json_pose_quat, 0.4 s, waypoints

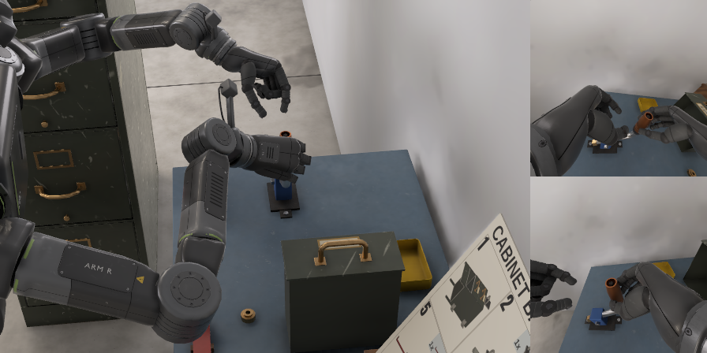R 559 103 179, 23 68 -70, 95 -32 0, 19, tips 15 30 124, 22 65 126, 4 64 125, -12 59 122, -28 61 110. L 549 182 230, 14 -73 -67, -98 -19 0, 15, tips 15 -25 124, 15 -68 125, 6 -44 74, -10 -40 66, -22 -39 60. Base. Camera 355 -1179 1185, 10 77 -63, 99 -15 -3
{"right": {"position": [0.559, 0.103, 0.179], "rotation": [0.228, -0.749, -0.536, -0.315], "gripper": 0.019, "thumb": [0.015, 0.030, 0.124], "index": [0.022, 0.065, 0.126], "middle": [0.004, 0.064, 0.125], "ring": [-0.012, 0.059, 0.122], "little": [-0.028, 0.061, 0.110]}, "left": {"position": [0.549, 0.182, 0.230], "rotation": [0.261, 0.704, -0.581, 0.314], "gripper": 0.015, "thumb": [0.015, -0.025, 0.124], "index": [0.015, -0.068, 0.125], "middle": [0.006, -0.044, 0.074], "ring": [-0.010, -0.040, 0.066], "little": [-0.022, -0.039, 0.060]}, "base": [0.000, 0.000, 0.000]}

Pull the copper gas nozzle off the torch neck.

{"right": {"position": [0.560, 0.104, 0.189], "rotation": [0.229, -0.747, -0.538, -0.315], "gripper": 0.004, "thumb": [0.019, 0.060, 0.111], "index": [0.020, 0.047, 0.120], "middle": [0.004, 0.056, 0.122], "ring": [-0.012, 0.058, 0.122]}, "left": {"rotation": [0.260, 0.706, -0.578, 0.314], "thumb": [0.015, -0.025, 0.125], "middle": [0.006, -0.044, 0.075], "little": [-0.021, -0.039, 0.059]}}
